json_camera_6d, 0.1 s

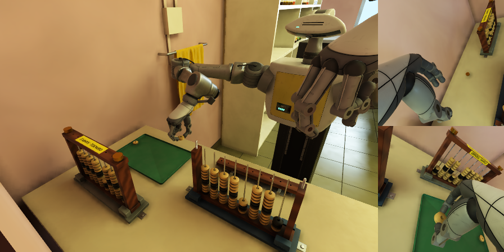R -33 51 804, 5 87 50, -83 31 -46, 11, tips 17 32 122, 18 70 123, 7 48 70, -11 45 61. L 201 -8 282, 6 87 49, 96 -18 19, 54, tips 13 -16 134, 26 -86 135, 6 -86 135, -11 -44 71. Base. Camera 577, -6 -87 -49
{"right": {"position": [-0.033, 0.051, 0.804], "rotation": [0.556, 0.389, -0.735, -0.830, 0.313, -0.461], "gripper": 0.011, "thumb": [0.017, 0.032, 0.122], "index": [0.018, 0.070, 0.123], "middle": [0.007, 0.048, 0.070], "ring": [-0.011, 0.045, 0.061]}, "left": {"position": [0.201, -0.008, 0.282], "rotation": [-0.256, -0.465, 0.848, 0.965, -0.179, 0.193], "gripper": 0.054, "thumb": [0.013, -0.016, 0.134], "index": [0.026, -0.086, 0.135], "middle": [0.006, -0.086, 0.135], "ring": [-0.011, -0.044, 0.071]}, "base": [0.000, 0.000, 0.000]}

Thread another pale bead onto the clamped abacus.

{"right": {"position": [0.007, 0.051, 0.761], "rotation": [0.595, 0.369, -0.714, -0.801, 0.340, -0.492], "gripper": 0.000, "thumb": [0.016, 0.035, 0.121], "index": [0.019, 0.066, 0.122], "middle": [0.007, 0.048, 0.070], "ring": [-0.011, 0.045, 0.062]}, "left": {"position": [0.201, -0.008, 0.281], "rotation": [-0.256, -0.465, 0.848, 0.965, -0.179, 0.193], "gripper": 0.054, "thumb": [0.012, -0.015, 0.134], "index": [0.026, -0.086, 0.135], "middle": [0.007, -0.086, 0.135], "ring": [-0.011, -0.044, 0.072]}, "base": [0.000, 0.000, 0.000]}
